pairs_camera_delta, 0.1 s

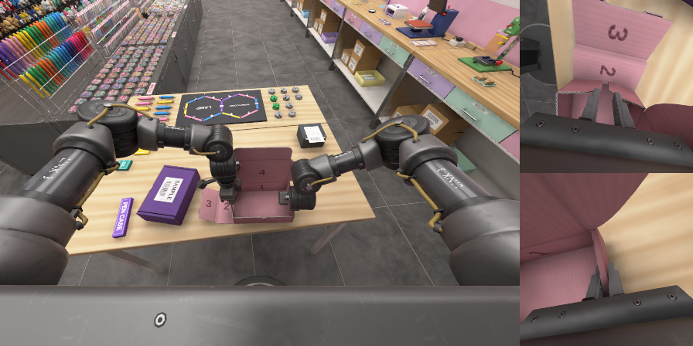R 123 104 764, -1 14 99, 100 -2 1, 9. L -109 98 722, 0 58 81, -1 -81 58, 24. Base. Head 0 54. Camera 714, 0 -59 -81

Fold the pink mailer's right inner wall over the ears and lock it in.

R: position x=-3 y=+4 z=+7 rotation rx=+0.0 ry=+0.3 rz=+0.2 grip=-9 | L: position x=-2 y=+3 z=+5 rotation rx=-0.4 ry=-0.1 rz=-0.1 grip=+1 | base forward=+0 left=+0 turn_left=+0.0
